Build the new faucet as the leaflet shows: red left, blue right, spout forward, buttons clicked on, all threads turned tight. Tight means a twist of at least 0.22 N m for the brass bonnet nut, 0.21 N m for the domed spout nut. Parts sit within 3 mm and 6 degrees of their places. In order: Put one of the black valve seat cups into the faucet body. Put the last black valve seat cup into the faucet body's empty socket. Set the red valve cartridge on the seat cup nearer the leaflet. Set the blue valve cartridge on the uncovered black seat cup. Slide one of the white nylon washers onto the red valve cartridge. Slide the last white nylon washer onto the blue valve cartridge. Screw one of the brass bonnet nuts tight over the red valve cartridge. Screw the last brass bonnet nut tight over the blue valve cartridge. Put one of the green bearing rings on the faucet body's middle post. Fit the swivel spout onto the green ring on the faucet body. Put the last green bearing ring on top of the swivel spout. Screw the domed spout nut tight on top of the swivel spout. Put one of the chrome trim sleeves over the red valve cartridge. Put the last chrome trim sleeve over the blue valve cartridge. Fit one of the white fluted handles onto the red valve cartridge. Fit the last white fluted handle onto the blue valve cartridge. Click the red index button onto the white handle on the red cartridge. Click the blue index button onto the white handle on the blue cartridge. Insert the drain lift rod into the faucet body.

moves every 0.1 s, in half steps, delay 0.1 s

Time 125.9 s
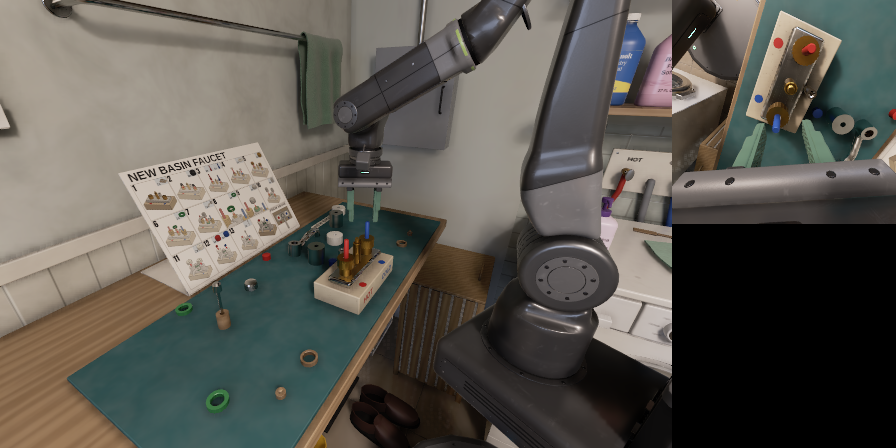C526 R509572405500600500400500504043e567460358

R403502467500492500500
R403508467500492500500
R405512467500494502500
R405514467500494502500
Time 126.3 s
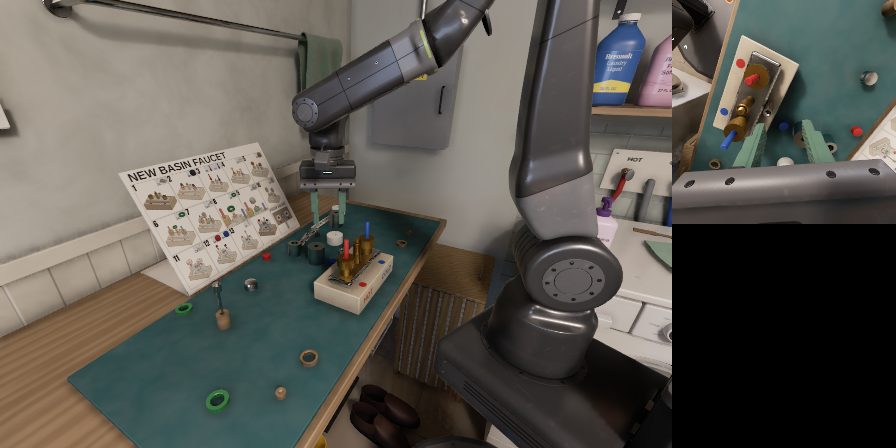C526 R488573398501600500400501498043e553464359

R407516465500492502500
R407518465500492500500
R407518467500492500500
R407522469498492502500
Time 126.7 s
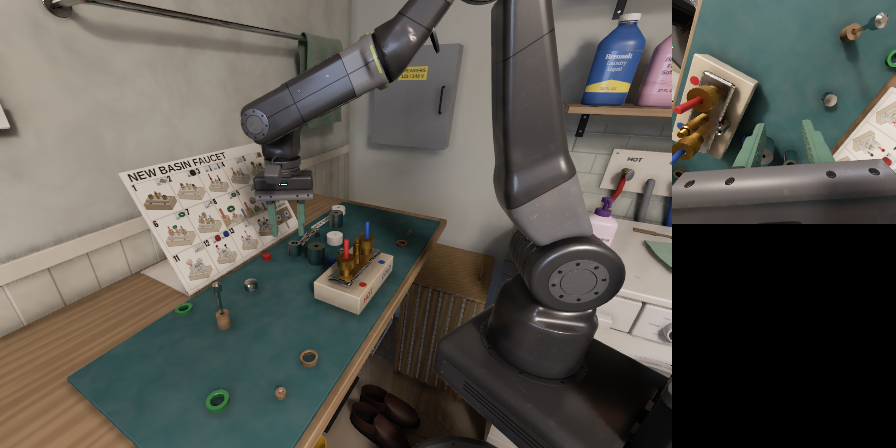C526 R467577390501600501400501493043e537470359

R409524469498494502500
R409526467500494502500
R411528467500492502500
R413532468500492502500
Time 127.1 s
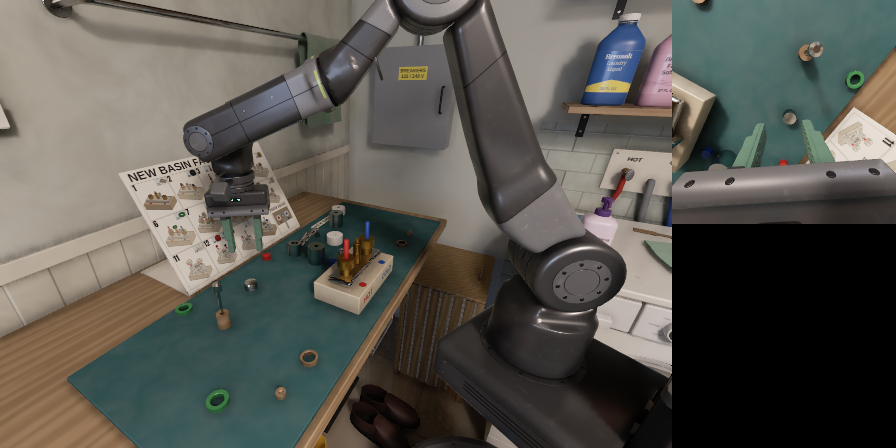C526 R446583383501600500401501487043e521480357

R412538470500492502500
R414542470500492502500
R424548473500492502500
R438552476500494502500
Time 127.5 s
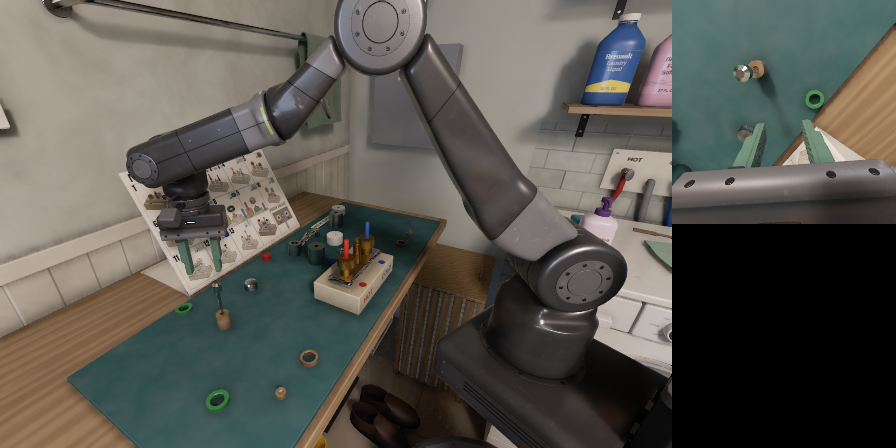C526 R427592376500600500402500481043e505494354

R461550484500494500500
R481540492500492500500
R494522497
hold
